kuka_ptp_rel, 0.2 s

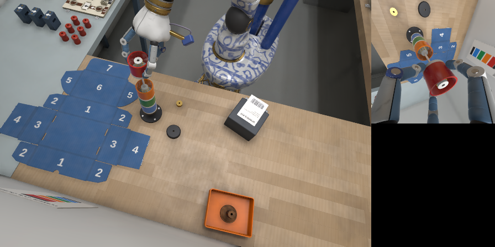R joints 14 2 -3 94 -1 58 1, 522 -142 286, 41 -14 -90, 86 -27 43, 51, tips 0 -26 146, 32 19 146, -32 18 146. Torso joints 415. Base. Camera 797 107 718, -37 -14 -92, -46 88 5

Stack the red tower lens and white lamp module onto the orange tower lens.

PTP_REL {A1 0.03, A2 0.02, A3 -0.03, A4 0.71, A5 0.03, A6 -0.73, A7 -0.07}
GRIP(35.8)
